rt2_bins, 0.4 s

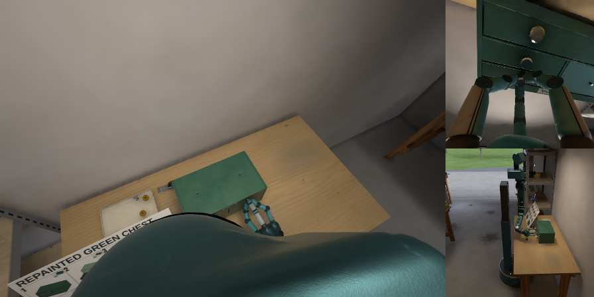R 262 -228 119, 100 4 0, -4 96 26, 13, tips 0 -13 151, 14 8 152, -12 7 151. Base. Head -26 57. Camera 92 -30 876, 49 -23 -84, -43 -90 0

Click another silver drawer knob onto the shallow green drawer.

0 128 128 128 128 128 128 255 128 110 140 151 142 149 105 140 148 128 128 128 128 128
